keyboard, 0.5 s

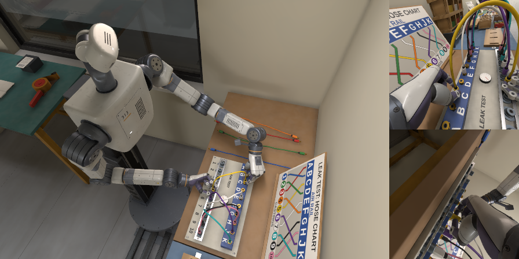R 1 1168 469, 71 25 -65, 66 8 75, 0, tips 16 39 103, 18 60 108, 6 45 62, -10 43 56, -22 41 51. L 150 1137 516, -37 90 -21, -32 9 94, 0, tips 20 -40 123, 15 -61 125, 7 -45 63, -10 -43 56, -22 -42 51. Base. Camera 1203, -7 81 58, 100 8 0

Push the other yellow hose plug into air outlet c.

R> a1 f2 w2 thumb 0 -1 1 index 1 -1 -1 L> d2 s1
